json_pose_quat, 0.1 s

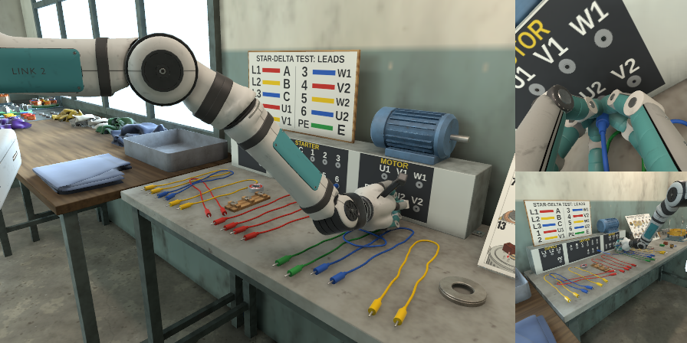R 935 -45 49, 92 32 -20, -20 -6 -98, 7, tips 0 -9 141, 10 -3 145, 7 11 144, -11 6 142, -8 -4 146. Camera 290 -667 403, 40 86 -31, 91 -42 -1
{"arm": {"position": [0.935, -0.045, 0.049], "rotation": [0.516, -0.630, 0.453, -0.363], "gripper": 0.007, "thumb": [0.000, -0.009, 0.141], "index": [0.010, -0.003, 0.145], "middle": [0.007, 0.011, 0.144], "ring": [-0.011, 0.006, 0.142], "little": [-0.008, -0.004, 0.146]}}

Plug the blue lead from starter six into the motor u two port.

{"arm": {"position": [0.939, -0.044, 0.046], "thumb": [0.000, 0.004, 0.132], "index": [-0.021, 0.007, 0.119], "middle": [-0.009, -0.012, 0.122], "ring": [0.008, -0.012, 0.122], "little": [0.024, 0.008, 0.117]}}
